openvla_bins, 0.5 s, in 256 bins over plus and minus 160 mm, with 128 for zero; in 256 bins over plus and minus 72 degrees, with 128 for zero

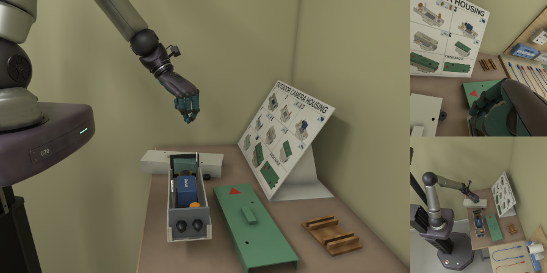R -51 -56 832, 5 90 43, 86 18 -48, 0, tips 15 43 125, 24 55 126, 6 54 126, -10 40 66, -21 39 60. Base. Camera 455, 0 -93 -35

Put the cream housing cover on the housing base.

124 126 131 128 128 128 0 128 134 126 127 125 126 128 126 127 128 128 125 128 128 125 84 164 128
